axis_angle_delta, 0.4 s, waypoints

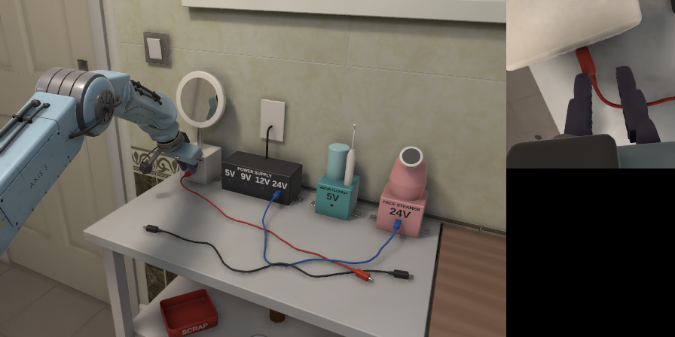R 805 169 62, 46 -6 -89, -13 -99 0, 22. Base. Camera -15 -446 522, 81 41 -42, 45 -89 2

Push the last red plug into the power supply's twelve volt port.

position: -2.4 -8.1 0.4; rotation: 0.00 0.01 -1.00 25.5
base: 0.0 0.0 0.0
